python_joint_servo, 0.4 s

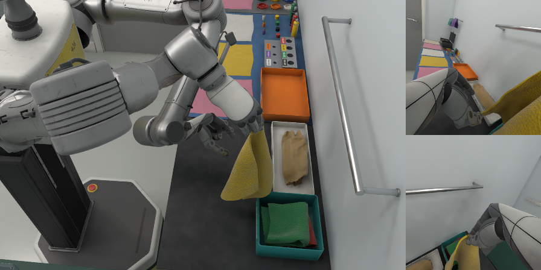R joints 127 58 -112 135 70 -83 164, 604 -145 394, 40 17 -90, 56 -82 9, 0, tips 17 42 136, 18 56 136, 7 49 68, -11 47 60. L joints 102 10 -93 102 -124 115 24, 544 -66 224, 77 -18 -62, -23 -97 0, 28, tips 14 -20 134, 17 -82 135, 7 -47 80, -11 -43 72. Torso joints 701. Base. Camera 525 -720 1036, -5 64 -77, 100 7 0
right.servo_j([2.211, 1.019, -1.962, 2.357, 1.220, -1.456, 2.861])
right.gripper.move(0.000)
right.move_thumb(0.017, 0.042, 0.136)
right.move_index(0.018, 0.056, 0.136)
right.move_middle(0.007, 0.049, 0.068)
right.move_ring(-0.011, 0.047, 0.060)
left.servo_j([1.774, 0.183, -1.623, 1.772, -2.161, 2.001, 0.411])
left.gripper.move(0.028)
left.move_thumb(0.014, -0.020, 0.134)
left.move_index(0.017, -0.082, 0.135)
left.move_middle(0.007, -0.047, 0.080)
left.move_ring(-0.011, -0.043, 0.072)
torso.move(0.701)
base.move(0.000, 0.000, 0.000)

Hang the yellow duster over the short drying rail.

right.servo_j([2.210, 1.018, -1.963, 2.358, 1.218, -1.456, 2.862])
right.gripper.move(0.001)
right.move_thumb(0.020, 0.064, 0.127)
right.move_index(0.022, 0.037, 0.128)
right.move_middle(0.007, 0.048, 0.068)
right.move_ring(-0.012, 0.047, 0.060)
left.servo_j([1.828, 0.127, -1.736, 1.674, -2.110, 1.867, 0.440])
left.gripper.move(0.025)
left.move_thumb(0.014, -0.022, 0.134)
left.move_index(0.016, -0.079, 0.135)
left.move_middle(0.006, -0.047, 0.080)
left.move_ring(-0.011, -0.043, 0.071)
torso.move(0.702)
